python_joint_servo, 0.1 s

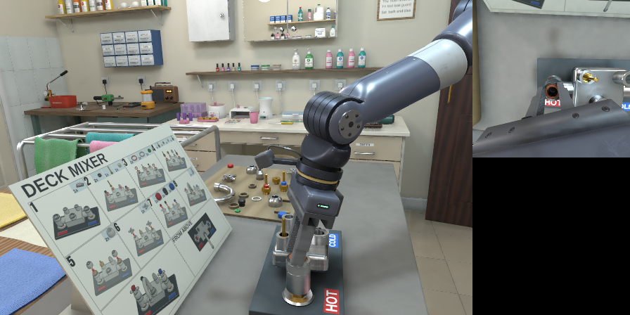R joints -41 56 52 -5 59 21, 563 412 103, 23 9 -97, 38 -93 0, 27. Torso joints 529. Base. Camera 473 920 416, 33 -90 -28, -94 -33 -4
arm.servo_j([-0.713, 0.978, 0.905, -0.093, 1.022, 0.364])
arm.gripper.move(0.027)
torso.move(0.529)
base.move(0.000, 0.000, 0.000)

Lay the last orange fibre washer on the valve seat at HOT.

arm.servo_j([-0.713, 0.978, 0.904, -0.093, 1.024, 0.363])
arm.gripper.move(0.042)
